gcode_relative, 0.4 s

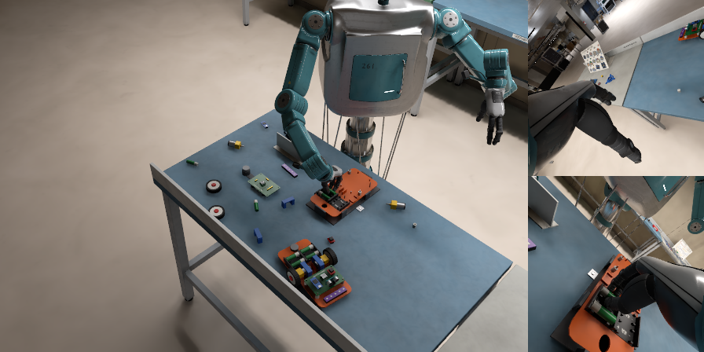R 446 -201 55, -1 4 -100, -65 76 3, 9, tips 15 34 125, 23 58 125, 6 58 126. L 466 279 327, 0 0 -100, -100 0 0, 96, tips 15 12 123, 21 -106 124, 4 -106 125. Base. Camera 1754 -497 1389, -72 3 -69, 5 100 0

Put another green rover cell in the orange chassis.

T1 G91 G1 X0.0 Y0.0 Z0.0 A0.0 B0.0 C0.0 S14.2
T1 M100 (thumb) 0.4 -10.1 2.2
T1 M100 (index) 0.6 6.0 0.9
T1 M100 (middle) 0.2 6.7 1.3
